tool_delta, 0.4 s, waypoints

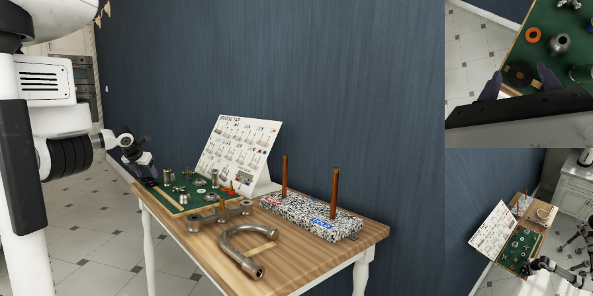R -316 330 1062, 18 81 55, 95 1 -32, 68. Base. Camera 372, 0 20 98, 100 1 0

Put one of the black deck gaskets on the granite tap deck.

R495500508500500500497 B500500500
